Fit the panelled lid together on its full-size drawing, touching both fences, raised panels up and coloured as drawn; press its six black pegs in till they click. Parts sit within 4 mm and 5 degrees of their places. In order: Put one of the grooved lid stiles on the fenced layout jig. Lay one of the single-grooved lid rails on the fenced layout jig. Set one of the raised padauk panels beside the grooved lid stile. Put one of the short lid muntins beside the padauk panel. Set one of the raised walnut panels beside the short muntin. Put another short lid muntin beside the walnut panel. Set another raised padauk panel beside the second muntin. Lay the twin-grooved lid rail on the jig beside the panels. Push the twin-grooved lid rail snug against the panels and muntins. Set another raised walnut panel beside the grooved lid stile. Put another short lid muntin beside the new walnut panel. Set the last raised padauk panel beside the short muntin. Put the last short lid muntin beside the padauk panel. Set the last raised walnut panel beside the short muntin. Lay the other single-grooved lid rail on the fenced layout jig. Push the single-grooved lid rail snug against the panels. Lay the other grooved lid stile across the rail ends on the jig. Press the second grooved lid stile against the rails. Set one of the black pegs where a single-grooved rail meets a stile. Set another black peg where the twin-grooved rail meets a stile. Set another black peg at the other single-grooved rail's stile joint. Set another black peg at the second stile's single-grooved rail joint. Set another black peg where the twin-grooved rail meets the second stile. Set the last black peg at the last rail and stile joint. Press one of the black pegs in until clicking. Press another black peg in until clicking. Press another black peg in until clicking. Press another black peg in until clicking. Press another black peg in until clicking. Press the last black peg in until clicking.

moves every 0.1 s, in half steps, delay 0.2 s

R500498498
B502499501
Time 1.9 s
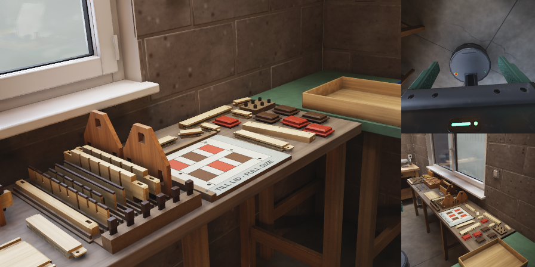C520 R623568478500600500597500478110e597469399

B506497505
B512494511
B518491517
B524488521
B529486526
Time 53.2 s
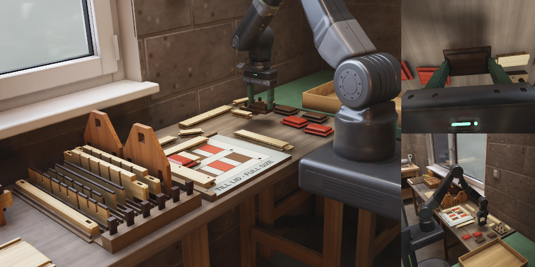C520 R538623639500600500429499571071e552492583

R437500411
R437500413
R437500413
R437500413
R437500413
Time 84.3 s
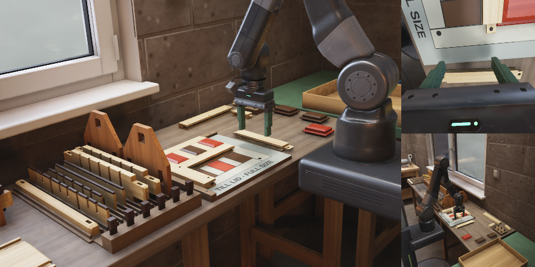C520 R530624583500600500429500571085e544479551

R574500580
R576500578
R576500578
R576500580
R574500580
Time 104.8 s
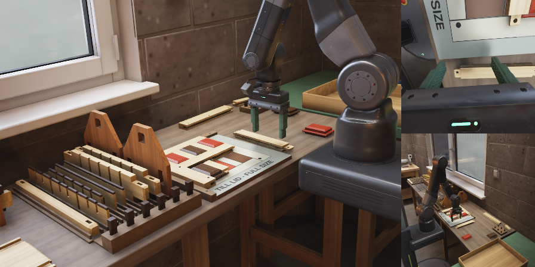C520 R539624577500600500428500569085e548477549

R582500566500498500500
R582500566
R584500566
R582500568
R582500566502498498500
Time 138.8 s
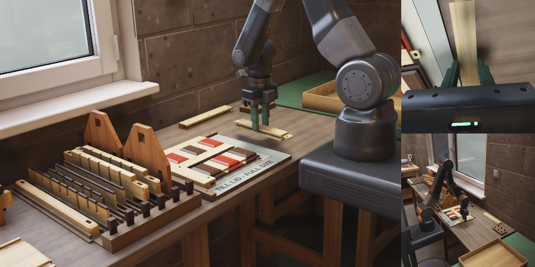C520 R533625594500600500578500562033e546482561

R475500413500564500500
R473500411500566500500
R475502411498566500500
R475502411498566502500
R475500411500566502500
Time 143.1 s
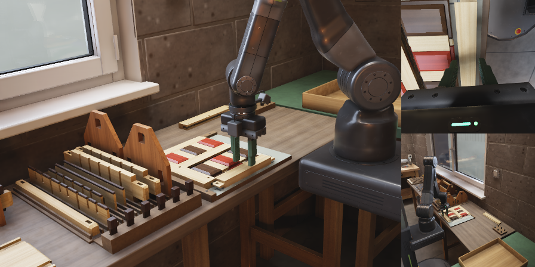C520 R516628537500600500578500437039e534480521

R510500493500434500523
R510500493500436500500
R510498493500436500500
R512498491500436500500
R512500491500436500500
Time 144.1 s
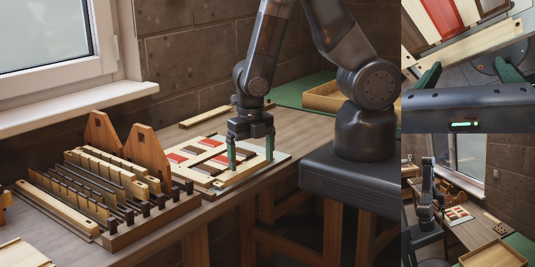C520 R520628533500600500587500549100e535480517

R504534500498484500500
R496536506500496500500
R489518513
R485504517
R481498521
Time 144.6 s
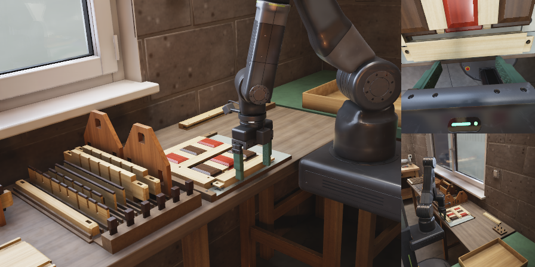C520 R521634532500600500570500571100e528484517

R481498521
R481500519
R485500515
hold
hold
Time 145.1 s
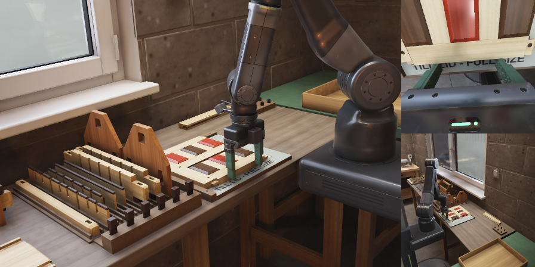C520 R516634537500600500571500571100e526485521

hold
hold
R506500496
R510494493
R506466498
R502440508500498500460
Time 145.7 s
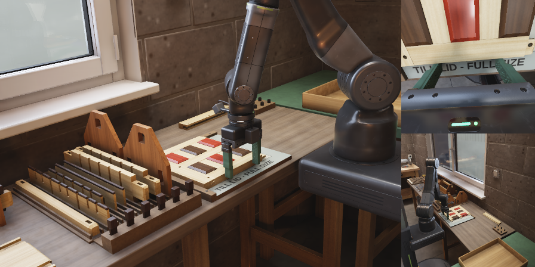C520 R515634538500600500571500571100e526485521

R498446530500490500460
R491470557500480500460
R486488581500470500500
R483494595500464500500
R483496601500464500500
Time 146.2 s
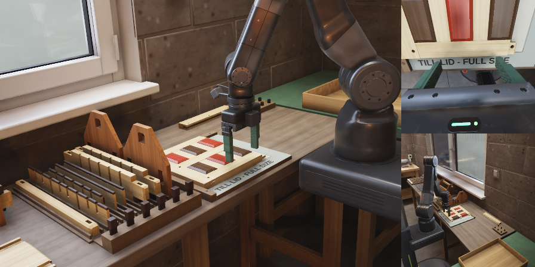C520 R515624543500600500565500576100e538478526

R483496603502464500500
R483496603502462500472
R481496603502462500500
R481496603502462500500
R483494601502462500500
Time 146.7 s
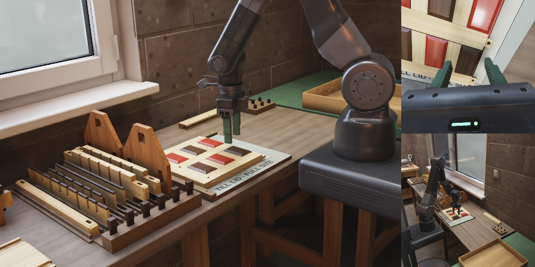C520 R510622570500600499536501593060e538480542

R483496601500464500500
R481496601500464502500
R483496601502462502500
R483494601502462500500
R483494601502462500500
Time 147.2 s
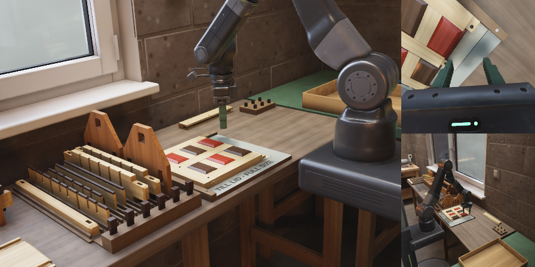C520 R505621598500600499502501600055e536486558

R481494599502464500500
R483496599502464500500
R483496599500462500500
R483494601500462502500
R481494601502464502500
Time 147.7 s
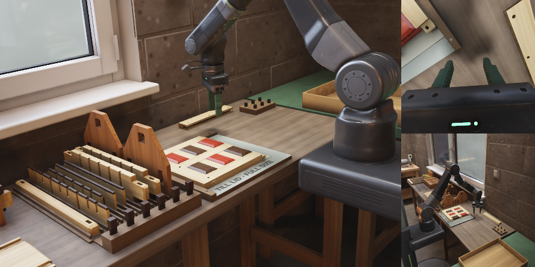C520 R500620626500600500467500594055e534495572

R481494599502464500500
R483496597500464500500
R486496585500468502500
R489496567502474502500
R494496536502486500500
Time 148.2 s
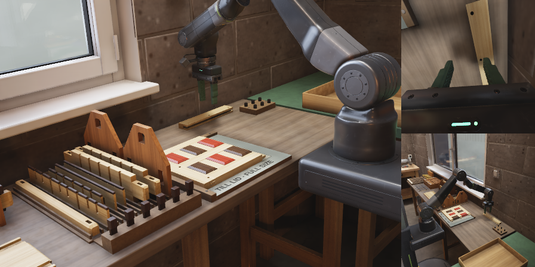C520 R495619653500600499437501577055e532508587

R499498510
hold
hold
hold
hold
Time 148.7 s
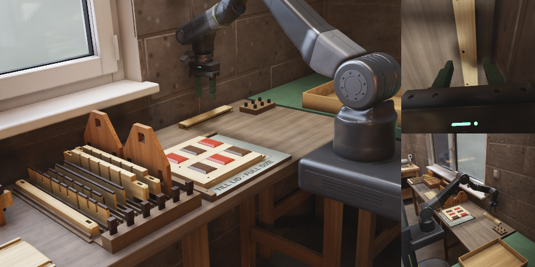C520 R493619663500600500428500569055e531514592

hold
R500498496
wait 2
R500498498
hold
R500510498
R500530498
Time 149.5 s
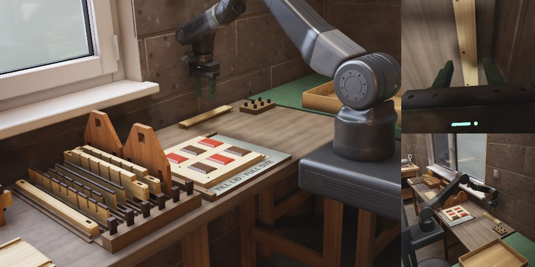C520 R493619662500600500428500569055e531514591

R500546498
R502554498
R502554500
R502550500
R500534500
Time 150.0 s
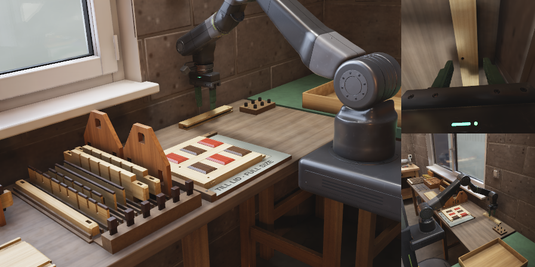C520 R493629662500600500428500569055e529518594

hold
R500500498
R500498498500500500476
R500498498
hold
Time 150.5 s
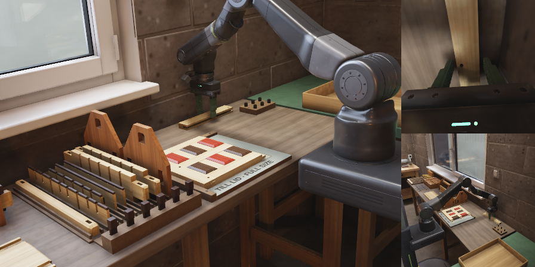C520 R493636663500600500428500569055e527523596

R502498498
hold
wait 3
R502466498
R502438494502502502500
R507434476502512502500
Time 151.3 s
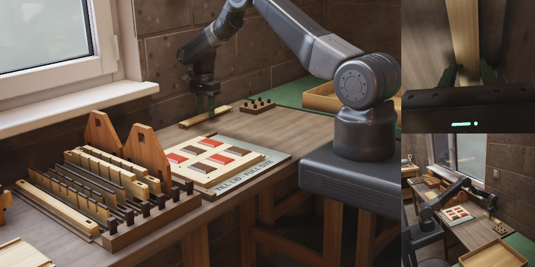C520 R493636663500600500428500569041e527523596

R514454453500524500500
R522474431498540498500
R529492412498552500500
R531500400500558500500
R531500398500560500500
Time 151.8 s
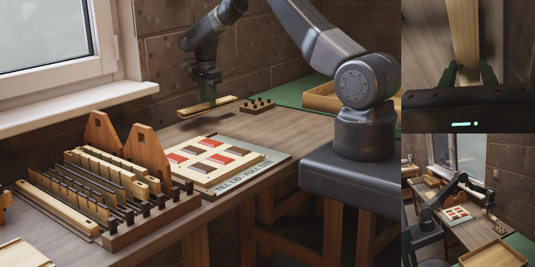C520 R496623654500600500441500581041e531509588

R531498398500560498500
R531500400498558498500
R531500400498558500500
R533500400500560500500
R533498398500560500500
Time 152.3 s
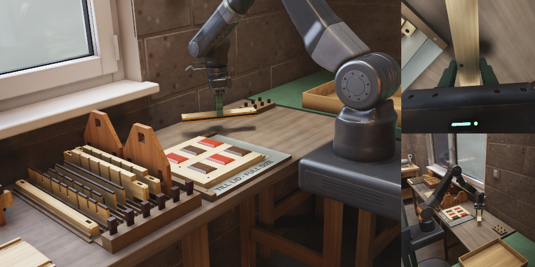C520 R504624627500600500493500600041e535495574

R531500398498558500500
R531500400498558500500
R531500404500558500500
R528500414500552500500
R523500433498540500500
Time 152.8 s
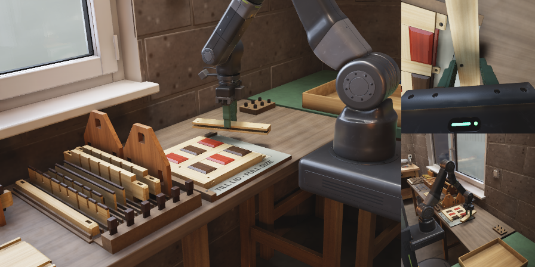C520 R512624600500600500546500589041e538486560

R512500463498522500500
R505498488
hold
hold
hold
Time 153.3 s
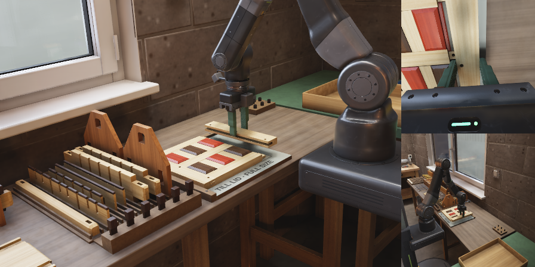C520 R516624585500600500570500571041e539482552

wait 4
R502516500
R502532500
R502538500
R500534500500502500500
R494520500
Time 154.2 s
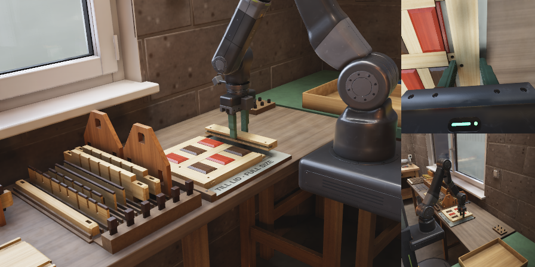C520 R516628585500600500570500571041e536485554

R488506499
R490500499
hold
hold
R498500500500498502510
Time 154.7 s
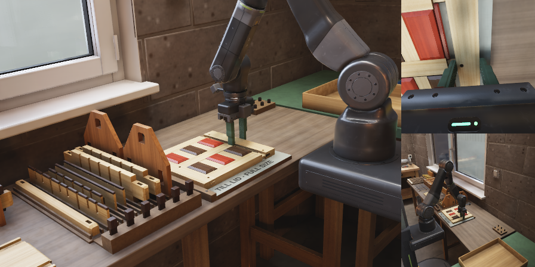C520 R515633585500600500571500570041e532488556

R498500500502498500507
hold
R498500500500500502500
hold
hold
